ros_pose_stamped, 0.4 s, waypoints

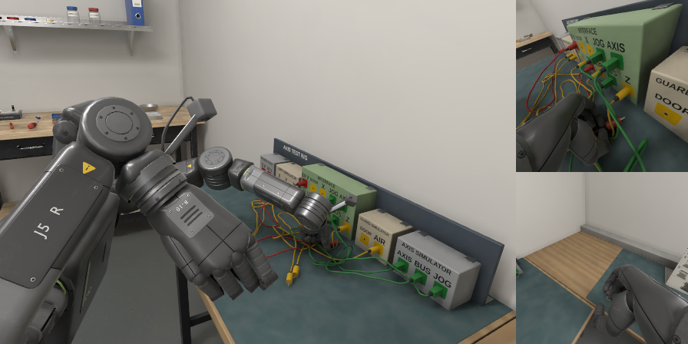R 442 -313 272, 40 27 -88, 56 -83 0, 13, tips 17 27 106, 17 67 107, 6 43 74, -10 41 66, -22 39 59. L 709 143 -4, 37 2 -93, 5 -100 0, 0, tips 17 -32 106, 20 -49 108, 6 -43 74, -10 -40 66, -21 -39 59. Base. Camera 407 -646 531, 12 93 -35, 99 -12 2
right_pose: {position: {x: 0.4418, y: -0.3133, z: 0.2718}, orientation: {x: -0.926, y: -0.284, z: -0.237, w: 0.073}}
right_gripper: {position: 0.0128}
right_thumb: {thumb_x: 0.0172, thumb_y: 0.0271, thumb_z: 0.1063}
right_index: {index_x: 0.0173, index_y: 0.0667, index_z: 0.1072}
right_middle: {middle_x: 0.0058, middle_y: 0.0430, middle_z: 0.0740}
right_ring: {ring_x: -0.0102, ring_y: 0.0405, ring_z: 0.0657}
right_little: {little_x: -0.0216, little_y: 0.0389, little_z: 0.0594}
left_pose: {position: {x: 0.7093, y: 0.1435, z: -0.0038}, orientation: {x: -0.982, y: -0.023, z: -0.190, w: 0.004}}
left_gripper: {position: 0.0000}
left_thumb: {thumb_x: 0.0168, thumb_y: -0.0321, thumb_z: 0.1059}
left_index: {index_x: 0.0198, index_y: -0.0494, index_z: 0.1078}
left_middle: {middle_x: 0.0064, middle_y: -0.0434, middle_z: 0.0739}
left_ring: {ring_x: -0.0097, ring_y: -0.0402, ring_z: 0.0658}
left_little: {little_x: -0.0213, little_y: -0.0387, little_z: 0.0594}
base: {forward: 0.0000, left: 0.0000, turn_left: 0.000}

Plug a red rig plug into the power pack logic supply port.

right_pose: {position: {x: 0.4424, y: -0.3129, z: 0.2717}, orientation: {x: -0.926, y: -0.284, z: -0.236, w: 0.073}}
right_gripper: {position: 0.0119}
right_thumb: {thumb_x: 0.0172, thumb_y: 0.0270, thumb_z: 0.1064}
right_index: {index_x: 0.0169, index_y: 0.0665, index_z: 0.1071}
right_middle: {middle_x: 0.0057, middle_y: 0.0431, middle_z: 0.0742}
right_ring: {ring_x: -0.0103, ring_y: 0.0403, ring_z: 0.0654}
right_little: {little_x: -0.0213, little_y: 0.0388, little_z: 0.0595}
left_pose: {position: {x: 0.7106, y: 0.1439, z: -0.0070}, orientation: {x: -0.981, y: -0.021, z: -0.191, w: 0.004}}
left_gripper: {position: 0.0012}
left_thumb: {thumb_x: 0.0193, thumb_y: -0.0505, thumb_z: 0.0979}
left_index: {index_x: 0.0225, index_y: -0.0353, index_z: 0.0972}
left_middle: {middle_x: 0.0064, middle_y: -0.0437, middle_z: 0.0689}
left_ring: {ring_x: -0.0097, ring_y: -0.0404, ring_z: 0.0610}
left_little: {little_x: -0.0202, little_y: -0.0398, little_z: 0.0547}
base: {forward: 0.0001, left: 0.0000, turn_left: -0.001}
